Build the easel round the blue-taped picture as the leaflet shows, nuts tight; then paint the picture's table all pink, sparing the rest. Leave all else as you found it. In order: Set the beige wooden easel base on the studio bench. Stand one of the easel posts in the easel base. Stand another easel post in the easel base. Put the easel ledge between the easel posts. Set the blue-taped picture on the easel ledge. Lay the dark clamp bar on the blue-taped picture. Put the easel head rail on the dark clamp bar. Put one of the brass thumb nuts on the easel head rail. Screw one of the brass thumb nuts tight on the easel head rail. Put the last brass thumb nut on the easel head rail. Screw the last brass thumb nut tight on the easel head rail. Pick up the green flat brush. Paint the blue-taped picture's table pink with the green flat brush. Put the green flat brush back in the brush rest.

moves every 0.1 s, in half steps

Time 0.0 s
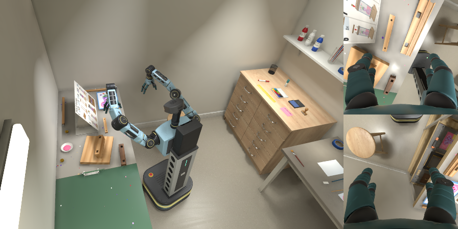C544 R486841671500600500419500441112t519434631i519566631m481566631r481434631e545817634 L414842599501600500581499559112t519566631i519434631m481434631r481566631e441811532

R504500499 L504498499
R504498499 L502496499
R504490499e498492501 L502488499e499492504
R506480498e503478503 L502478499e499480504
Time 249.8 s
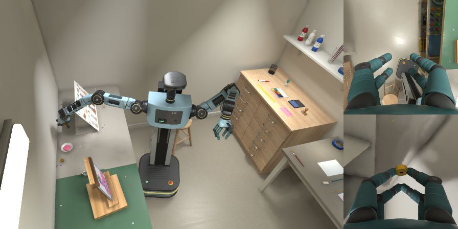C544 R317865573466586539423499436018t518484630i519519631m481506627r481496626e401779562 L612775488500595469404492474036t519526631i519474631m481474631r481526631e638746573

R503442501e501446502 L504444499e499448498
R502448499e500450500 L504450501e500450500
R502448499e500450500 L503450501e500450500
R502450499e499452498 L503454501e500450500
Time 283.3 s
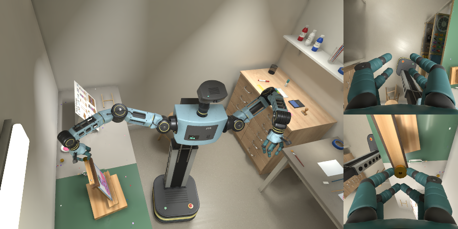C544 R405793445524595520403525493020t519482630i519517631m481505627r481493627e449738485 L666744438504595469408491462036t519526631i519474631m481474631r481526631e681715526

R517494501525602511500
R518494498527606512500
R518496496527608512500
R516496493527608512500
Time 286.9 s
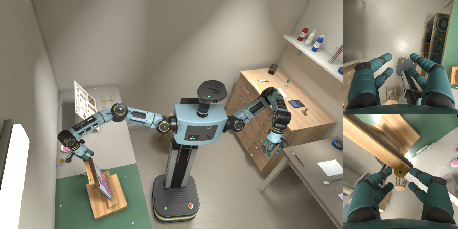C544 R406792445526595519407519533035t519475631i519526631m481525631r481475631e450737485 L666744438504595469408491462036t519526631i519474631m481474631r481526631e681715526

R483502506470370485500
R484504501470370485500
R484504497468370485500r500499500
R485504492468370485500e499502504
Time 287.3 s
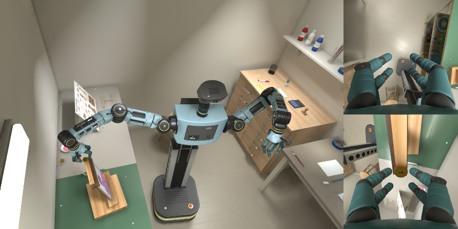C544 R403793445520596519416526452035t519475631i519526631m481525631r481475631e449739486 L666744438504595469408491462036t519526631i519474631m481474631r481526631e681715526

R488504489468368485500
R491502486468368485500
R495502485468368485500
R498502482468370485500
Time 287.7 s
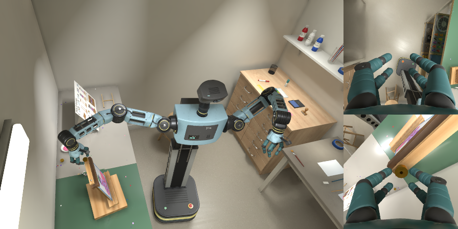C544 R401794442516598513481516403035t519475631i519526631m481525631r481474631e449740487 L666744438504595469408491462036t519526631i519474631m481474631r481526631e681714526

R501502483468370485500
R505500482468370485500
R510498484468370485500
R514496485468370487500
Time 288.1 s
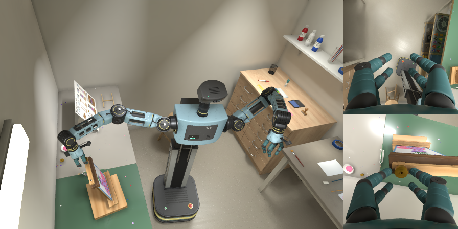C544 R402794438517598506558495419035t519475631i519526631m481525631r481474631e448743487 L666744438504595469408491462036t519526631i519474631m481474631r481526631e681714526

R517496488468370487500
R520496491468368485500
R522494495470368485500
R521494500470368485500
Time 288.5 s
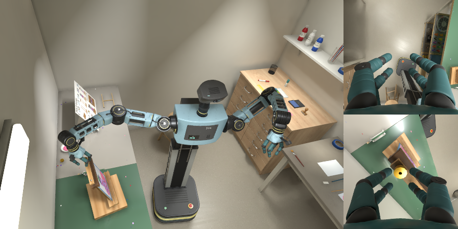C544 R405794436523597503597478489035t519475631i519526631m481525631r481474631e448744487 L666744438504595469408491462036t519526631i519474631m481474631r481526631e681714526

R520494504468370485500
R516494505473394488500
R512496505485438492500
hold
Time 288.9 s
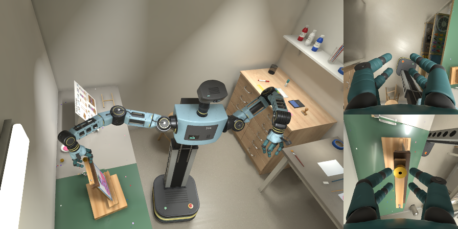C544 R407793437527596504585474546035t519475631i519526631m481525631r481474631e448746487 L666744438504595469408491462036t519526631i519474631m481474631r481526631e681714526

hold
R503498501500500500500
hold
Rt500511500i500489500m500489500r500511500
R501496502t500502500i500495499m500496499r500504499
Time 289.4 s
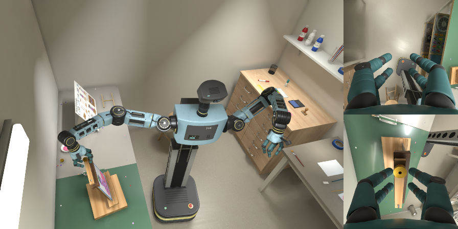C544 R407793437528596504585474546026t519479631i519522631m481521631r481478631e447746487 L666744438504595469408491462036t519526631i519474631m481474631r481526631e681714526

Rt500502500i500496500m500497500r500503500
Ri500495500m500496500r500504500
R503498501i500496501m500496501r500503501
Rt500499500i500496500r500504500
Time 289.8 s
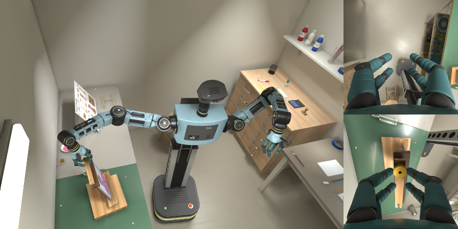C544 R407793437528596504585474546023t519478631i519518632m481517631r481482631e447746487 L666744438504595469408491462036t519526631i519474631m481474631r481526631e681714526

R500498500503510501500i500499500m500499500
R497500499507528502500t500505499i500492497m500494498r500506498
R493502498513554506500t500510497i500486494m500487494r500512495
R491502499518578509500t500512496i500481492m500484493r500516493
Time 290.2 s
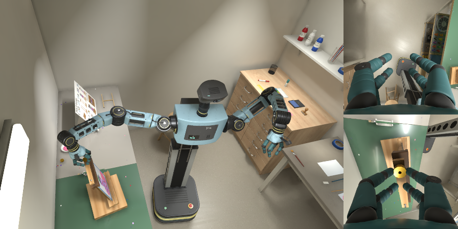C544 R406793436526596503593474526021t519480630i519517631m481509628r481490628e447746486 L666744438504595469408491462036t519526631i519474631m481474631r481526631e681714526

R487502500523596512500r500512495
R486502502525606513500t500511497i500481492
R487502504525596511500
R491500505518572509500
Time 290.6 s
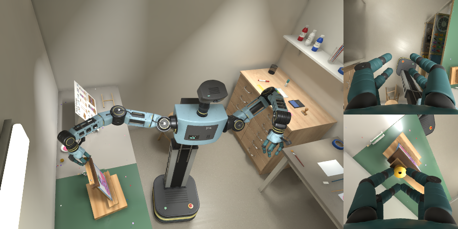C544 R404794436521598504592481465020t519480630i519517631m481506627r481494627e448745487 L666744438504595469408491462036t519526631i519474631m481474631r481526631e681714526

R494500506513550506500
R496500506510538505500
R496500506508536504500e501490497
R497500505508536504500
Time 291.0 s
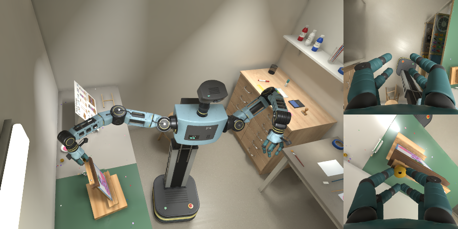C544 R403794437520598504580487442020t519481630i519517631m481506627r481494627e448744487 L666744438504595469408491462036t519526631i519474631m481474631r481526631e681714526

R496500506513548506500
R495500510518572509500
R492500513523594512500
R495498516525604513500
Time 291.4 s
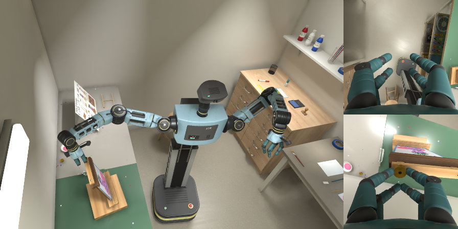C544 R401794439517598508546499411020t519481630i519517631m481506627r481494627e448743487 L666744438504595469408491462036t519526631i519474631m481474631r481526631e681714526

R495498518527608512500
R500498519527608512500
R502498518523596512500
R502496514518572509500
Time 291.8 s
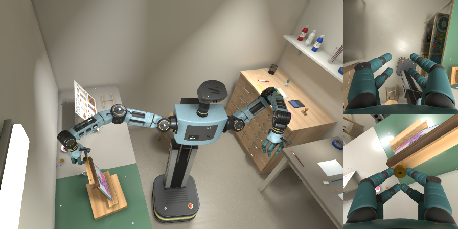C544 R401794441516598513485515402020t519481630i519517631m481506627r481494627e448741486 L666744438504595469408491462036t519526631i519474631m481474631r481526631e681714526

R504496511513550506500
R502498508510538505500
R504498507508536504500
R504498507508536504500
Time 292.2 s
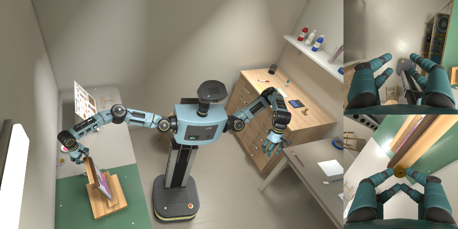C544 R401794443517597515460520411020t519481630i519517631m481506627r481494627e448741486 L666744438504595469408491462036t519526631i519474631m481474631r481526631e681714526

R507496508513548506500
R510496511518572509500
R513494513523594512500
R514494512525604513500
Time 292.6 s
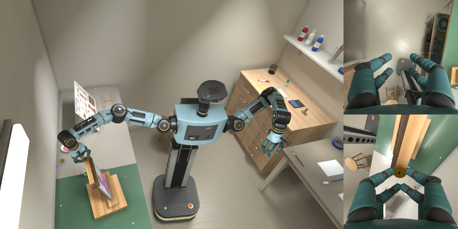C544 R402793444519597518424526441020t519481630i519517631m481506627r481494627e449740486 L666744438504595469408491462036t519526631i519474631m481474631r481526631e681714526

R516494510527608512500e504488494
R519494506527608512500
R516494505523596512500
R514496504518572509500
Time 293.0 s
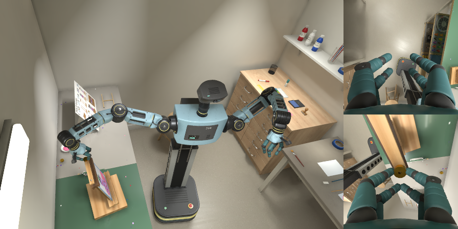C544 R405793445524595520403524501020t519480630i519517631m481506627r481494627e449738485 L666744438504595469408491462036t519526631i519474631m481474631r481526631e681714526

R509496503513550506500
R509498501509538503500
R509498501508536504500
R509498501508536504500
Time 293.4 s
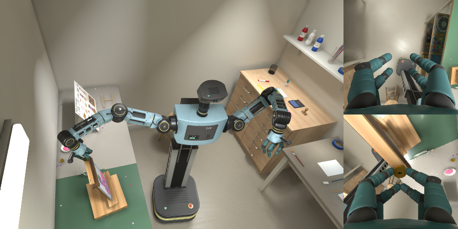C544 R406792445526595519406520527020t519480630i519517631m481506627r481494627e449738485 L666744438504595469408491462036t519526631i519474631m481474631r481526631e681714526

R510496499513550506500
R513496496518572509500
R515498493523594512500
R514498491525604513500
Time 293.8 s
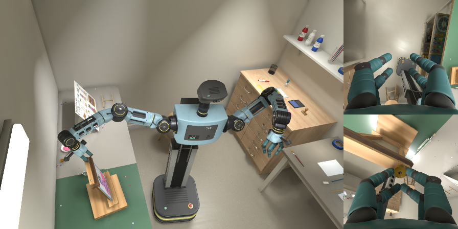C544 R408792444529594517427510568020t519480630i519517631m481506627r481494627e449737485 L666744438504595469408491462036t519526631i519474631m481474631r481526631e681714526

R513498489527608512500
R510498486527608512500
R508500487525604511500e504486494
R505500488523594512500
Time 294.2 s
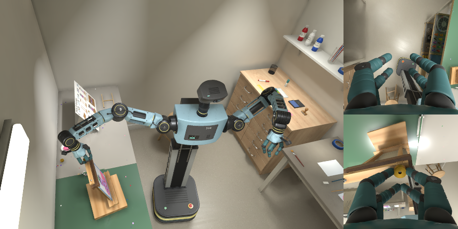C544 R409792441532594512484493598020t519480630i519517631m481506627r481494627e450736484 L666744438504595469408491462036t519526631i519474631m481474631r481526631e681714526

R503500491518570509500
R503500495510538505500
R501498504497488499500
hold
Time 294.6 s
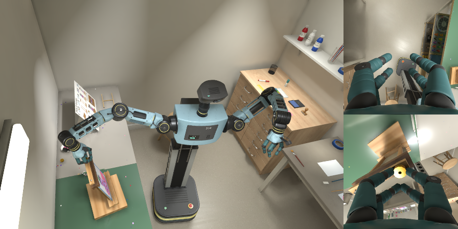C544 R410792441532594511501488599020t519480630i519516631m481506627r481494627e450734484 L666744438504595469408491462036t519526631i519474631m481474631r481526631e681714526

R502498506495482497500
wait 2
Rt500507498i500488496m500496499r500504499
Rt500502500i500497500m500499500r500501500
Rt500498500i500502500m500502500r500498500
Rt500496500i500503500m500503500r500496500
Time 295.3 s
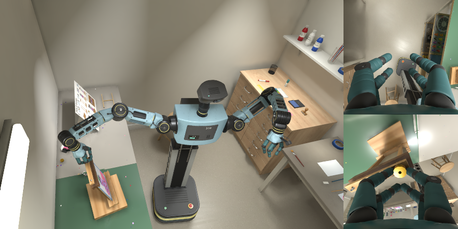C544 R410792441532594512496489599023t519479631i519518631m481507627r481492627e450735484 L666744438504595469408491462036t519526631i519474631m481474631r481526631e681714526

Rt500494500i500507500m500509501r500491501
Rt500493500i500508499m500514502r500487502
Rt500498500i500506500m500514503r500487503
Ri500503500m500511503r500490503
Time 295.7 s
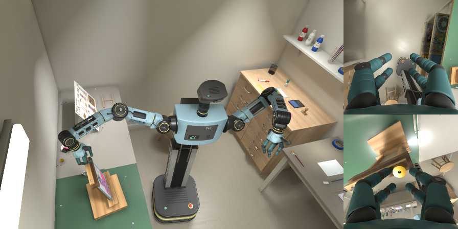C544 R410792441532594512496489599036t519473631i519525631m481520630r481480630e450735484 L666744438504595469408491462036t519526631i519474631m481474631r481526631e681714526

R501498504496486499500
R499498511485444494500m500504501r500496501
R497496516475402489500
R494496519468374485500
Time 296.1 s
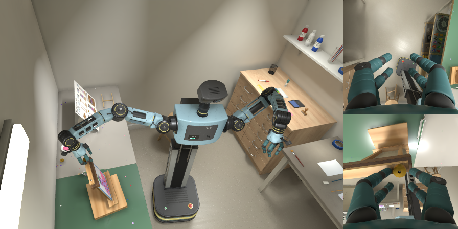C544 R409792443531594514459499591035t519474631i519526631m481525631r481475631e450736485 L666744438504595469408491462036t519526631i519474631m481474631r481526631e681714526

R491498518467366483500
R489500516467364483500
R485502513468364485500
R484504507466366486500
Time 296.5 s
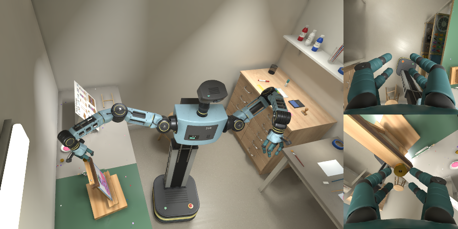C544 R406792445526595519406520528035t519474631i519526631m481525631r481475631e449738485 L666744438504595469408491462036t519526631i519474631m481474631r481526631e681714526

R482504504466366486500e497506503
R483504499468364485500e498504501
R484502495468364485500e498506501
R484502490468364485500e498508501
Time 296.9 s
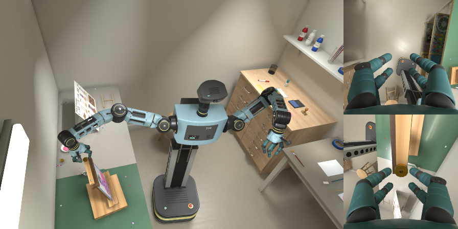C544 R403793444519596518420526446035t519474631i519526631m481525631r481475631e449739486 L666744438504595469408491462036t519526631i519474631m481474631r481526631e681714526

R487504487465366484500e499508503
R491504486467366483500
R496502482468364485500
R500500481466364486500
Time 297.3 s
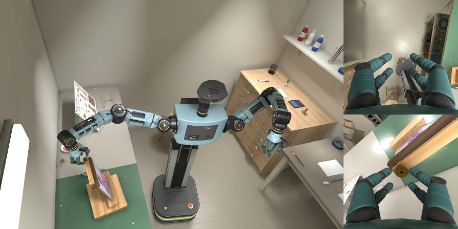C544 R401794441516598512491514401035t519474631i519526631m481525631r481475631e448741486 L666744438504595469408491462036t519526631i519474631m481474631r481526631e681714526

R505500482466364486500
R509500482466366486500
R510498486470380487500
R508498491480420492500
